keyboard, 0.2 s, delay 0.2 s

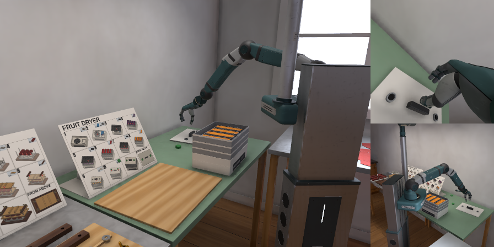R 19 429 1669, -5 98 17, -81 -14 57, 49, tips 15 14 124, 23 78 126, 6 78 126. Base. Camera 548, 1 26 97, 100 -2 0

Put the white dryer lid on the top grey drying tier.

> d10 f11 w9 i1 q3 l3 x2 thumb 0 -1 0 index 0 2 0 middle 0 2 0
